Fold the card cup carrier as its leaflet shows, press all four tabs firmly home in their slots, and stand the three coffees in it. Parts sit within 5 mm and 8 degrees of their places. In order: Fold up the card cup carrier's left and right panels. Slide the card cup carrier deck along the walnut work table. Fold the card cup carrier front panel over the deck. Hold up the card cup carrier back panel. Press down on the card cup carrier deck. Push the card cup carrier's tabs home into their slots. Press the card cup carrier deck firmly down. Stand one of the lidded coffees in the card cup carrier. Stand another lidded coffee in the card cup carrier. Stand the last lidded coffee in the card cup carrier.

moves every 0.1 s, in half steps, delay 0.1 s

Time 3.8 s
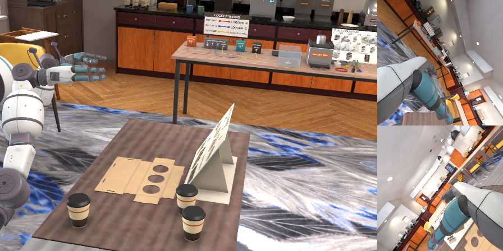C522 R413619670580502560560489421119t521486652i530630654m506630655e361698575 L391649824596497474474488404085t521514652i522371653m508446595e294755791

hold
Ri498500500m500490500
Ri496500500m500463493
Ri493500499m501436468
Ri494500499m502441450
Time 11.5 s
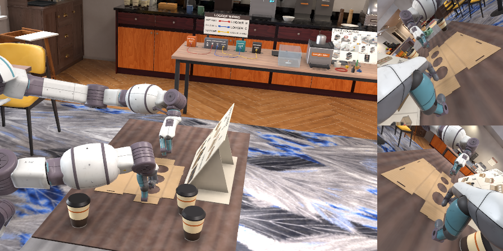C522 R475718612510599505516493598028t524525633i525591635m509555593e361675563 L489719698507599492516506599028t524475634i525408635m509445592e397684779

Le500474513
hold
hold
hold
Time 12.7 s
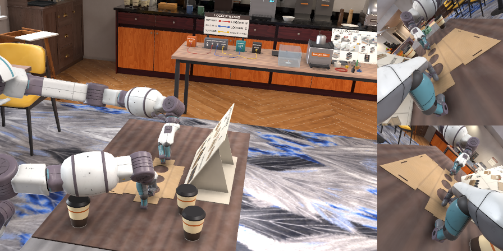C522 R475727614510599506516493598028t524525633i525591634m509555593e361681564 L488727697508599492515507599028t523475633i525409634m509445592e396683781

hold
Rt500500501i500501502
hold
Li500499502
Lt502500500
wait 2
R501508504 L499508496t501500501
R500504513 L498504489i499498503
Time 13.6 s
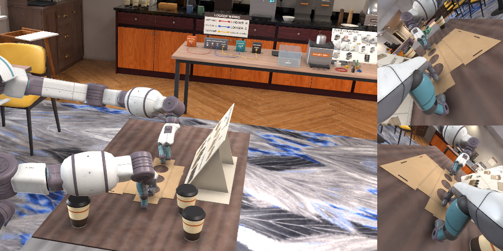C522 R475727614510599506516493598027t524525633i525591635m509555593e361680564 L488727697507599491515508599028t525475633i525409634m509445592e396683781

R500504517i499502502 L495502483t500500501
R501504515i499503502 L495504483i499497502
R500502511496500501500 L498504489504502499500t499500500i499496502
R501502509491500501500 L500504489509502499500t499499499i499496501
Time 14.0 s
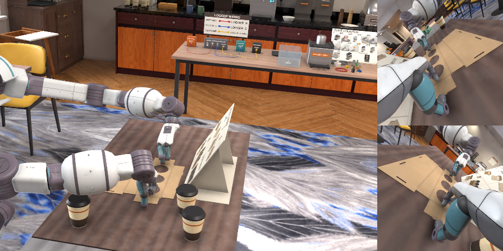C522 R475727616510599505516493598028t524524634i525590635m509555593e361680564 L488726695507599492515507599029t525477635i525409636m509445592e396683781

R503500510482500502500t500501499 L500500489518500496500t499498498
R503498510475498506500t500502498i499503501 L499498491525500494500e515468488
R502496511468498506500 L498496489532502494500
R502494511471500505500i500503501 L498494489529500495500t499497498i500497501
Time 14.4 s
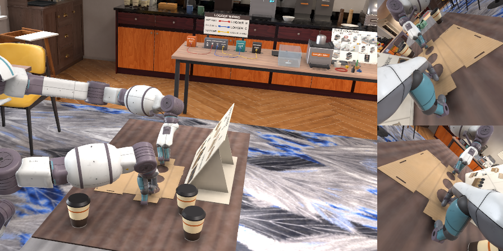C522 R475726616508599492516506599029t524523634i525591636m509555593e363676566 L488725695510599505516494599030t525477634i524408636m509445592e398679779

R500486513491500501500t500503498 L498488487509500499500t499497499i499500500
R500478513516500497500 L496480486484500503500t500494499i501504499m500500497
R502472513534500495500i500500499 L496472488468500506500t500491498i501508498m500501496
R501468515538500494500t499504497i500498499e484524484 L496466486462500506500t500490497i501507498m500500496
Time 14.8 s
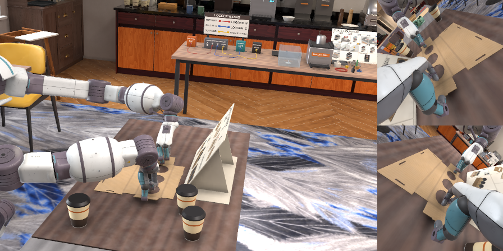C522 R475723617508599491516508598031t525523634i525594636m509555593e364673566 L487722694510599506515493599030t524478635i525410635m509445591e399677778

R502470520540498495500e485524488 L496470482459502507500t500497497i500496500m500500503
R503474522538498494500t499501500 L497474478461502508500t500499500i500499501
R506480525525500496500 L497482473475500506500t501497500i500497501
R507488530t501503501i501496499m500500498 L497488467t501500500i500501500
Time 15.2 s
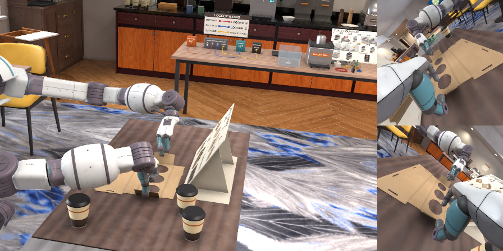C522 R475716622512598517515481597028t524525633i525592635m509555593e361678564 L486715690506598480516519597027t524475633i525412635m509446592e397681781

R508494539t501505500i501495499m500500496 L494496462t500497499i500502499
R508502539t501505499i501495499 L496502463t500494499i500506498m500500497
R506506536t500505499i500496499m500500496 L495506466t501490498i502510497m500501496e507500487
R506514532t500500501i500499501m500500503 L492514468t500499501i500501501m500500501
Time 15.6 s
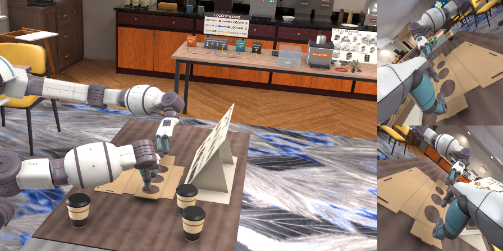C522 R477715629512598518516480597020t525530633i526586634m509555589e363679566 L486714683505597478515521597019t524470632i526416634m509445591e398683778

R505522529t499502501i500496501 L493522470t500499501i500501502
R504528525t499502501 L496530475t499500501
R504532518t499504500 L498532480503500499500t500497500
R504532514497500501500t500502499i500498499 L497532484t500497499i500503499m500500499
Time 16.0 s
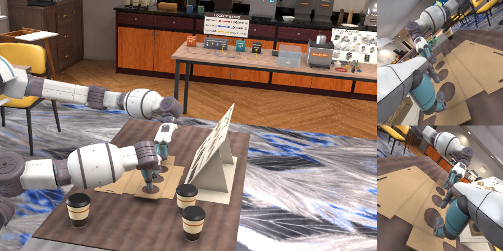C522 R478720635512598519516480597016t524532634i526582635m509555592e364681570 L485719677505598478515521597015t524467633i526418635m509446593e398684776

R500528511496500501500t501505498i501494498m500500496 L498526489504500499500t500499500i500499500m499500500
R500522506496500501500t500501500i500500501m500500501e501498503 L498522495504500499500t500499500i500499500
Rt500501500i500499500m500500501 Lm500500501
R500502500498500499500t500499501i500503501m500500502 L500504500
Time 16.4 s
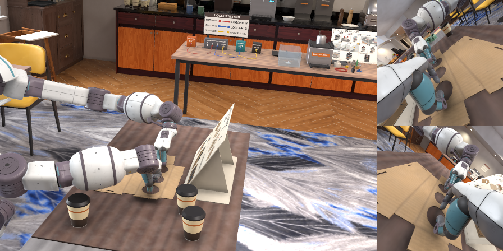C522 R478725636511598516516482597011t524536633i526580635m509554592e365683572 L484724675506598481515518597013t524465633i526418635m508446593e399686774

Ri500502500
hold
hold
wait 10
R495486473502500501500 L504486525
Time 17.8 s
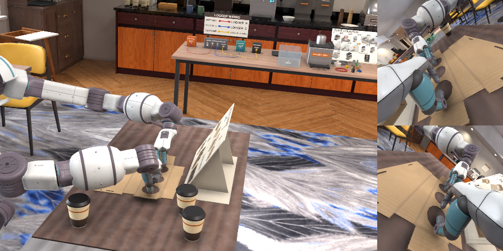C522 R478725636512598516516483597012t524535633i526582635m509555593e365683571 L484724675506598481515518597013t524465633i526418635m509446593e399686774

R489472445504502499500 L507472551497502501500e493484527
R485464427504502499500 L512462570496502501500e490480535
R485468429504500499500 L510466567496502501500e489484530
R487476428 L513478570e490488528
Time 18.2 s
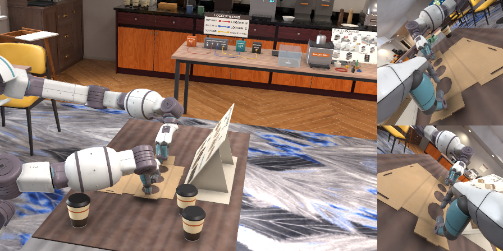C522 R476721628512598517516481597012t524535633i526582635m509555593e362682566 L485720684505598480516519597013t524465633i526418635m509446593e397684778

R487494428502500501500 L513496570e489494526
R490520439 L512520557e490504518
R493536459 L508536539e492510510
R497532484 L504532514
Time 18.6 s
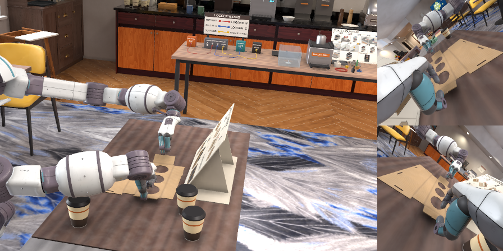C522 R474719614512597519516479596012t524535633i526582635m509555593e358681560 L488718697505597478517521596013t524465633i526418635m509446593e395683783

R501514504 L499514496
R504498518 L496498482500500500500
R503496520 L495494479
R503488520 L497488480
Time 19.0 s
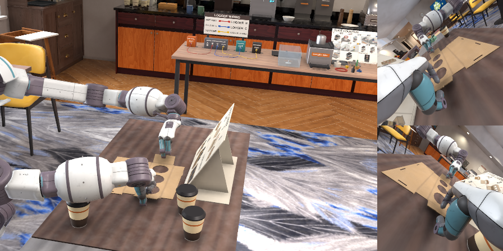C522 R474723613512597519516479596012t524535633i526582635m509555593e358683560 L488722697505597478517521596013t524465633i526418635m509446593e395684783

R504480518 L498482482
R505476523 L497478478
R503478527 L496480475
R506482532 L496484469
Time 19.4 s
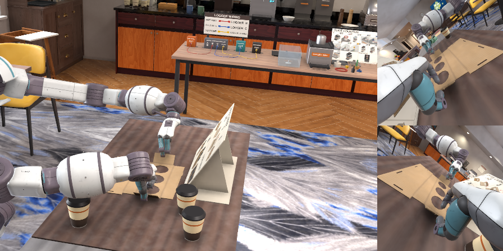C522 R474719617512597519516479596013t524535633i526582635m509555593e359682561 L487718694505598478516521596013t524465633i526418635m509446593e396683782

R506486532 L494486468
R505494523 L495492477t500500501
L500498489
hold
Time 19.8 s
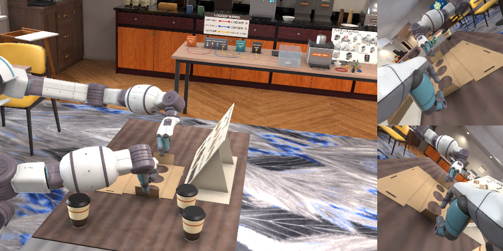C522 R475716622512597519516479596013t524535633i526582635m509555593e361681563 L486715688505598479517520596013t524466633i526418635m509446593e397683780

hold
L500502500
R501502504 L501502498
R503500516e503494503 L499500485
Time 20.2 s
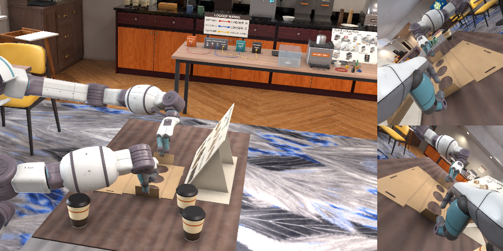C522 R475716622512597519516479596013t524535633i526582635m509555593e361681563 L486715688505598478517521596014t524466634i526418635m509446593e397683780

R507502530e507494511 L497500467
R508504539 L493506459t500499499
R508512539 L493512459
R506518536 L494520464e505506487
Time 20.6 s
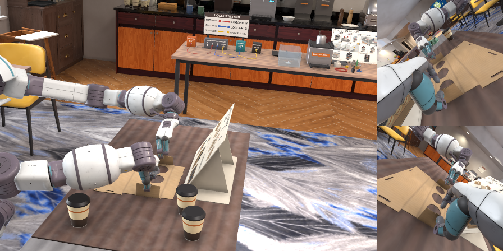C522 R476716628512597519516479596013t524535633i526582635m509555593e362680565 L485716682505598479516520596014t524466633i526418635m509446593e398683777

R506524532 L494522468t500498500e504506489
R505530527498500499500t500499500 L497528473e501508490
R505532521496500499500 L497532480503500499500
R504528514496500501500 L498528487504500499500
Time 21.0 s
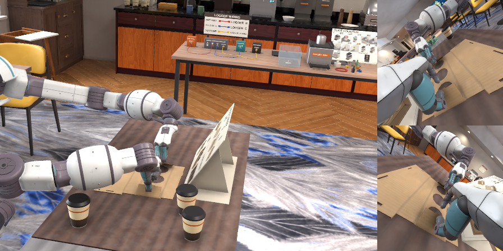C522 R477721634512598518516480597013t524534633i526582635m509555593e364682569 L484721676505598479516520597013t524465633i526418635m509446593e399684775

R502522507496502501500 L499520491504500499500
L499512496503500499500
R500506500 Lt499500500
hold
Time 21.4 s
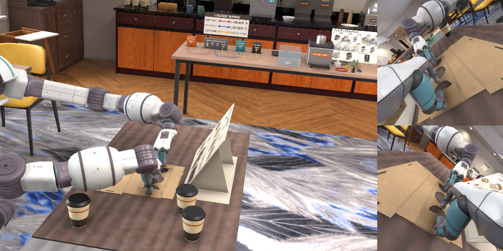C522 R477725636512598516517483597013t524534633i526582635m509555593e364683571 L484724674506598481517518597012t524464633i526418635m509446593e399685773

R500502500t501500500 Lt500501500
Lt500501501
Lt500502501
Rt500500501
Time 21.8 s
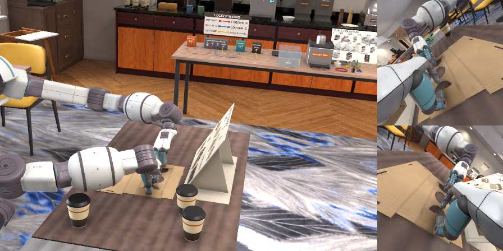C522 R477725636512598516517483597013t524535633i526582635m509555593e364683570 L484724674506598481517518597012t524464633i526418635m509446593e399685773

hold
Lt500502501
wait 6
R499482491504500499500 L503484510496500501500
R497464480507500498500 L505466521493500502500
R495456465 L506458536t501502500
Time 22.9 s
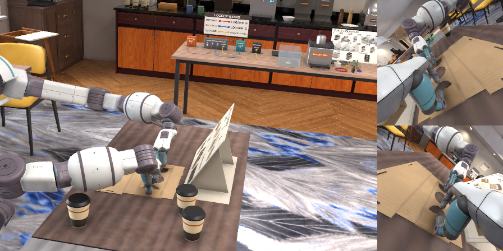C522 R477724635512598516517482597013t524535633i526582635m509555593e364683570 L484723675505598481517518597013t524465634i526418635m509446593e399685774

R492466457e492482476 L507464541
R492488451e488488475 L511488548t501500500
R493510447e488500479 L514508551t500499500
R495520454501500503500e490506486 L512520544
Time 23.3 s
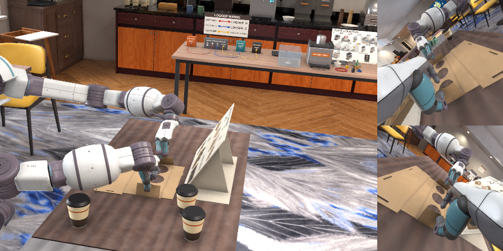C522 R476717627513597518517480596013t524535634i526582635m509555593e361681565 L486716683505597478517521596015t525467634i526418635m509446593e398683778

R497516467 L508514532
R496508482 L503508520
R498502489 L500502511
L501500504
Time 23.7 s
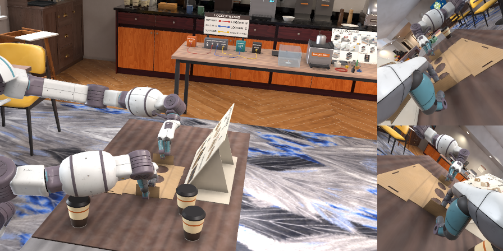C522 R475720620512597519517479596013t524535634i526582635m509555593e360682562 L487719690505597478517521596014t525466634i526418635m509446593e397684780

L499502502500500500500
L500502500
hold
hold
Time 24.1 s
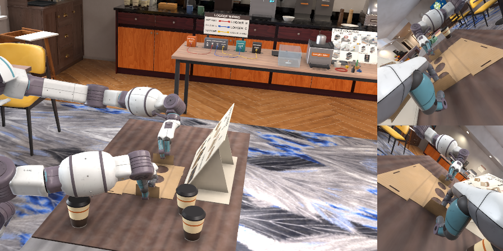C522 R475720619512597519517479596013t524535634i526582635m509555593e360682562 L487720691505597478517521596014t525466634i526418635m509446593e396684780

hold
hold
hold
L501500503
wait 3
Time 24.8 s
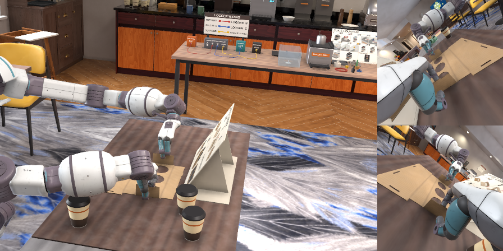C522 R475720619512597519517479596013t524535634i526582635m509555593e360682562 L488720691505597478517521596014t525466634i526418635m509446593e396684780

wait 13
L499500502
hold
hold
hold
hold
hold
hold
hold
hold
R503460516498500499500t500499499i500501500 L498464487502498501500
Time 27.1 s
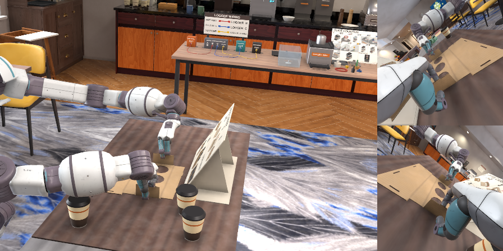C522 R475720619512597519517479596013t524535634i526582635m509555593e360682562 L487720691505597478517521596014t525466634i526418635m509446593e396684780

R506428536496500501500 L498432474506494502500t499502499i499498500e510464495
R511432572489500502500t500499500 L500432468511484504500t499505500i499494500e515454493
R515474596481500506500 L504466472519476507500t500506500i499494500
R520510611478498507500e547468572 L510492472521472507500
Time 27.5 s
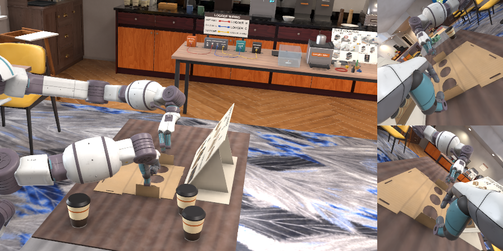C522 R476710629511598514517485597014t524534633i526583635m509555593e363676565 L487709687504599484509515598019t524469633i525414635m509446593e398678779

R523534599479500505500e539478569 L514498473521472507500
R512564562486500504500e525508551 L512498472520470509500
R503586527e505534527 L509496469521470507500
R499576504 L510500472523472508500
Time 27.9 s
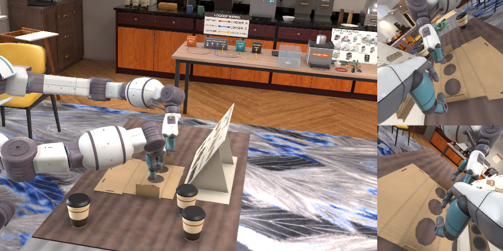C522 R479718645507600501517498599015t524534633i526583635m509555593e371672579 L490709682499600500487500599023t524472633i525412635m509446593e402673775

R501546498 L511502470523472508500
R502520501 L512502472521472507500
R500516500 L510500476521472507500
L510502476523472508500
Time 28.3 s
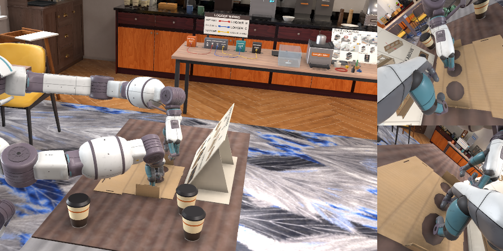C522 R480728645507600502517497598014t524534633i526583635m509555593e370678580 L491709677491599514469484594023t524472633i525412635m509446593e405668767

L512502472523472508500
Ri499500501 L512504470523472508500
L514502473523472508500
L513502475523472508500
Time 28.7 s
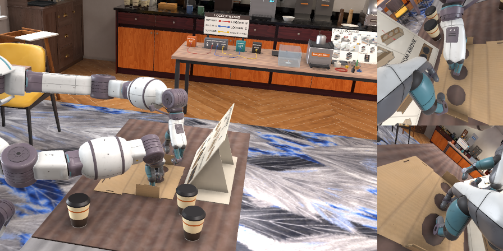C522 R480728645507600502517497599014t524534633i526582635m509555593e370678581 L493709672480594526452467582023t524472633i525412635m509446593e409663755

R500506500 L512504477521474507500
Ri499501501 L508504484514482503500
hold
hold
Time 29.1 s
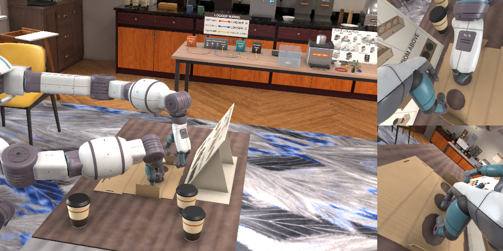C522 R480728645507600502517497598014t524534633i526582635m509555593e370678581 L495710669471590533442456568023t524472633i525412635m509446593e412659742

hold
Rt500502500i500499501
Rt500505500i500496501
R499506497
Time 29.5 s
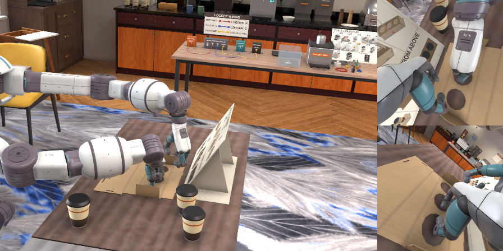C522 R480728645507600502517497598013t524534633i526582635m509555593e370678580 L495710669472590533442456569023t524472633i525412635m509446593e412659743

R499506497i500495500
Rt500502500i500495500
hold
Rt500502500i500496501
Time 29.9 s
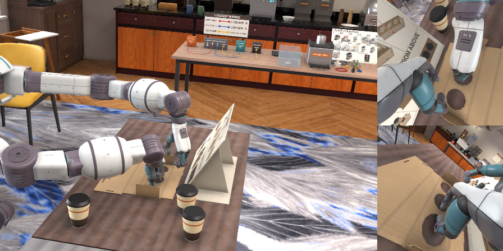C522 R479728645507600502517497598006t524539633i527576635m509555593e370678580 L495710669472590533442456569023t524472633i525412635m509446593e412659743

Rt500503500i500496501
Rt500499500i500500501
Rt500501499i500499499m500500499
Rt501503498i501497498m500499496
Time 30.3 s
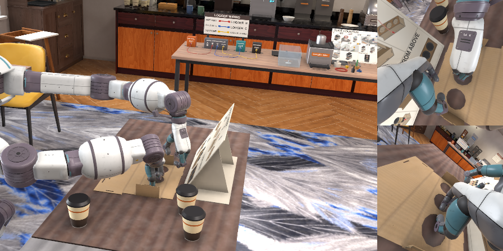C522 R479728645507600502517497598005t524539634i527574635m509555593e370678580 L495710669472590533442456569023t524472633i525412635m509446593e412659743

Rt501504498i501496498
R496504499m500500496 L501502498
R483502500t500505498i501495498m500500496 L499510491e501496496
R467498503m500500496 L495518483
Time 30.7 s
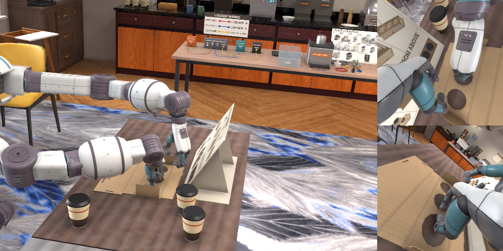C522 R479728645507600502517497598004t525540633i527574634m509554588e370678580 L495710669472590533442456569023t524472633i525412635m509446593e412659743

R458496504m500500496 L492522480
R458496506500500500500 L493524478
R459498507m500500496e479504463 L494524481
R461498508e480502467 L493524483
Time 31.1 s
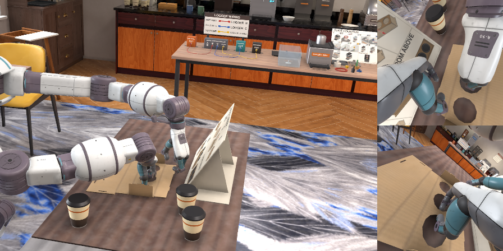C522 R471727646508600501517498598004t524540633i527574635m509554583e366681573 L493714664472590534442456569023t524472633i525412635m509446593e412660741

R475496506 L493524483
R491496501502500501500t500506498i500495499m500501498 L494524481
R500492500504500501500t500504498i500496499 L495526479
R502488501m500501499 L494524481
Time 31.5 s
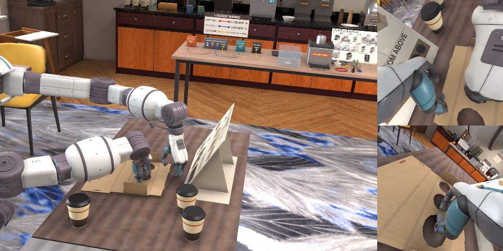C522 R467726647508600502517497598004t524540633i527573635m509555580e363681568 L492719661472590534442456569023t524472633i525412635m509446593e412662739

R500486500503500499500 L491516488
R500484500503500499500 L491508497
L482504504
L470502507
